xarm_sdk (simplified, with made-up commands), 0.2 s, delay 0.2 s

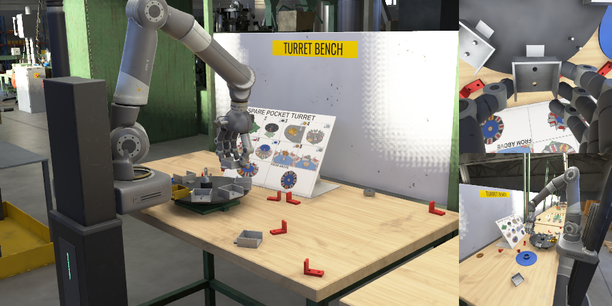R 461 -29 994, 0 13 -99, 7 99 13, 55, tips 0 -40 175, 30 38 178, 0 39 178, -30 32 177. Base. Camera -743 -1428 1450, 63 74 -23, 76 -65 -3
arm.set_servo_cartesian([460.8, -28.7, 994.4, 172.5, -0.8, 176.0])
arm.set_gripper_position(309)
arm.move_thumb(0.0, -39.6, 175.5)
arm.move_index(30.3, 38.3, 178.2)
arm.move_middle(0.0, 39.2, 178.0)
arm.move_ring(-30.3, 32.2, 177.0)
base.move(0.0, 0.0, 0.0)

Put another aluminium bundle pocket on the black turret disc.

arm.set_servo_cartesian([460.3, -36.7, 964.1, 172.6, -0.9, 178.9])
arm.set_gripper_position(229)
arm.move_thumb(0.0, -28.6, 173.1)
arm.move_index(30.3, 29.6, 176.3)
arm.move_middle(0.0, 30.5, 176.1)
arm.move_ring(-30.3, 31.5, 176.8)
base.move(0.1, 0.0, 0.0)
